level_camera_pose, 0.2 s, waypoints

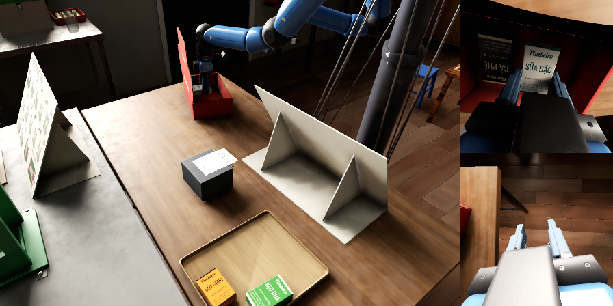R 186 519 1421, -38 85 36, 69 0 72, 40. L -111 613 1209, -8 100 -3, -25 1 97, 49. Base. Camera 676, 0 63 78, 100 0 0
R546630605462585536569500572040 L472653552492600497475501597049 B500500500

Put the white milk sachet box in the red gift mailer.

L471660552491600498475500597045
